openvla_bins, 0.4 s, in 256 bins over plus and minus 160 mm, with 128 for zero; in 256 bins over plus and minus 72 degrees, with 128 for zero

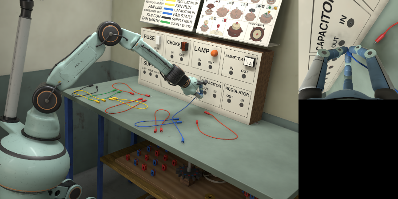R 259 -31 1741, 57 33 75, -49 87 -1, 7, tips 0 -12 145, 10 4 145, -11 6 146. Base. Camera 630, 7 -94 -34

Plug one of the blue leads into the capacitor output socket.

130 128 130 128 128 128 6 128 128 128 128 128 128 128 128 128 128 128 128
